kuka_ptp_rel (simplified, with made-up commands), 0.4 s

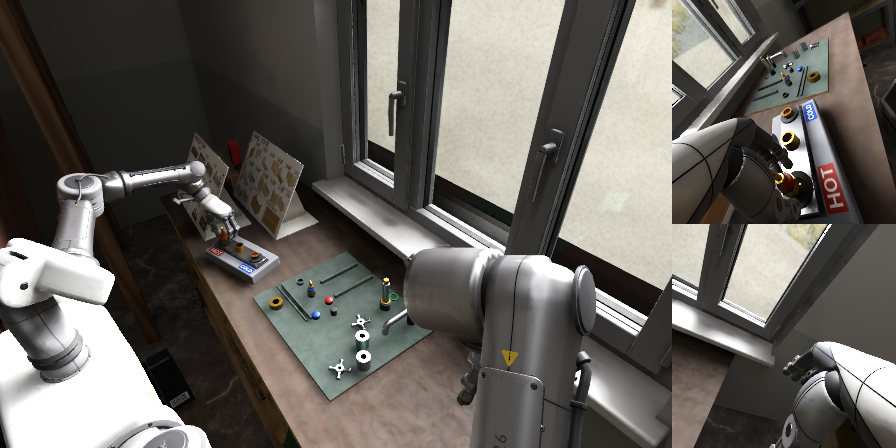R joints 86 109 -46 102 -89 98 -137, 454 -480 1224, 0 1 -100, 88 -48 0, 104, tips 9 -10 133, 25 112 135, 7 113 135, -11 113 131. L joints 66 88 -77 77 138 -65 -75, 582 562 865, -1 1 -100, -43 90 1, 36, tips 14 -24 134, 26 -76 135, 6 -76 136, -11 -43 70. Torso joints 622. Base. Camera 101 -566 1690, 55 61 -57, 71 -70 -5

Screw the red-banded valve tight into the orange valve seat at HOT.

R: PTP_REL {A1 -0.04, A2 -0.04, A3 -0.03, A4 0.04, A5 -0.04, A6 -0.04, A7 0.06}
L: PTP_REL {A1 7.87, A2 8.56, A3 -15.40, A4 20.82, A5 -23.08, A6 29.64, A7 50.00}
L: GRIP(35.3)
L: SET_thumb({thumb_x 0.1, thumb_y -1.0, thumb_z -0.2})
L: SET_middle({middle_x 1.0, middle_y 0.2, middle_z -0.1})
L: SET_ring({ring_x 0.0, ring_y -0.3, ring_z 1.0})
